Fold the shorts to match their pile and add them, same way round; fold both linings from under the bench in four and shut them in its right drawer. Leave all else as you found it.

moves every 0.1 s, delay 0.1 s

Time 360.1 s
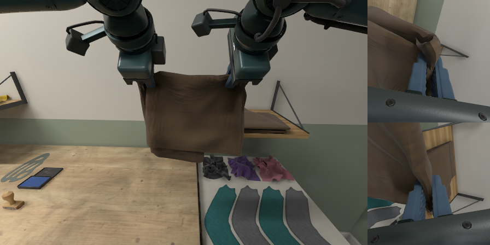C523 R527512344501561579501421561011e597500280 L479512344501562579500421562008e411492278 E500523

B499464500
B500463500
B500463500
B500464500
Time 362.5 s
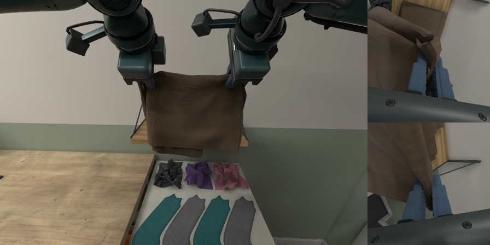C523 R527512344501562579501421562011e596500281 L479512344501562579500421562008e410492279 E500523

B514483500
B508491500
hold
hold
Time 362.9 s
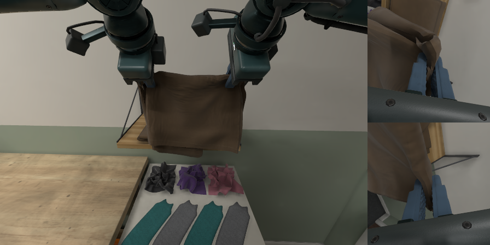C523 R527512344501562579501421562011e594500280 L479512344501562579500421562008e408492277 E500523

hold
hold
hold
hold
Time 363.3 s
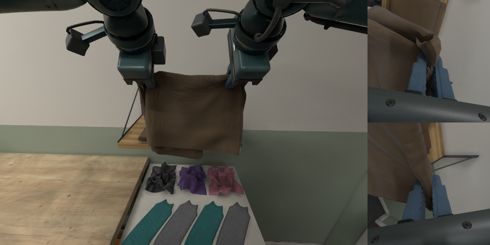C523 R527512344501561579501421561011e595500280 L479512344501562579500421562008e409492277 E500523

hold
hold
hold
hold
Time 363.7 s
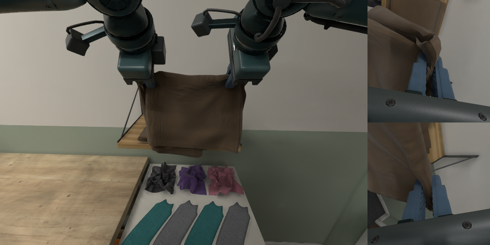C523 R527512344501561579501421561011e595500280 L479512344501562579500421562008e409492277 E500523

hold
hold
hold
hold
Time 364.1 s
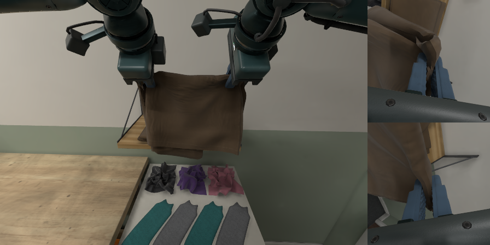C523 R527512344501561579501421561011e595500280 L479512344501562579500421562008e409492277 E500523

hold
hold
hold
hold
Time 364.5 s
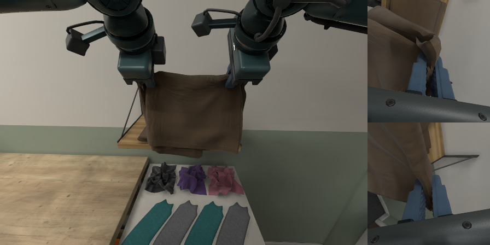C523 R527512344501561579501421561011e595500280 L479512344501562579500421562008e409492277 E500523

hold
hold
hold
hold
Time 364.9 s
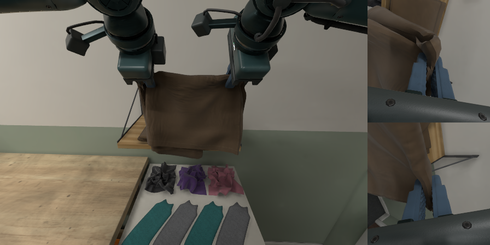C523 R527512344501561579501421561011e595500280 L479512344501562579500421562008e409492277 E500523

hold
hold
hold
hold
